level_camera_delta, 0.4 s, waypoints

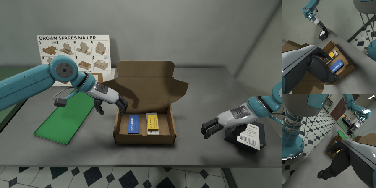R 275 438 238, 0 100 0, -100 0 2, 76, tips 15 1 125, 21 93 125, 4 93 126. L -112 413 320, 0 100 5, -100 0 -2, 58, tips 15 -10 124, 21 -83 125, 5 -84 125. Base. Head 0 45. Camera 1379, 0 70 71, 100 0 0

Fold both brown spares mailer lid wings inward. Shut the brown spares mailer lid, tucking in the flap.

R483484518504500503499t500500500i500500500m500500500 L499481509504501495508t500506500i500494500m499494500 B500500500 E501500
